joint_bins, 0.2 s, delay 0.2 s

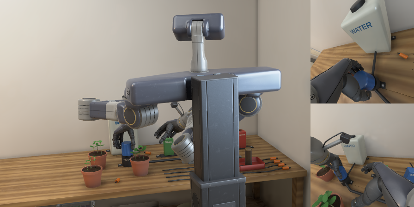R joints -68 54 83 99 -3 -75 -7, 538 35 139, 5 72 -69, 100 -7 0, 87, tips 15 -4 124, 24 98 125, 6 97 125, -10 40 66, -21 39 60. L joints 29 85 -99 76 55 -77 88, 607 183 96, -8 -6 -100, -82 -56 9, 63, tips 15 -8 125, 21 -86 126, 4 -86 125, -13 -86 121, -28 -88 109. Torso joints 615. Base. Camera -1425 520 754, 95 -23 -21, -25 -97 -5

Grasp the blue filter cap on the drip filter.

128 129 127 129 127 127 128 231 128 128 128 128 128 128 128 128 128 128 128 128 128 128 128 99 125 138 76 144 93 185 168 128 128 128 128 128 128 128 128 128 128 128 128 128 128 128 126 128 128 128
